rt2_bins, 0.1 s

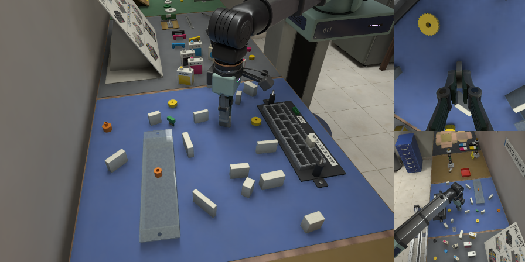R 554 -575 37, -1 0 -100, 84 -54 0, 7. Base. Camera 1093 -734 480, -74 11 -66, 17 98 -2

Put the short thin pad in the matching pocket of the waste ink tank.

0 129 134 141 129 127 119 241 128 128 128
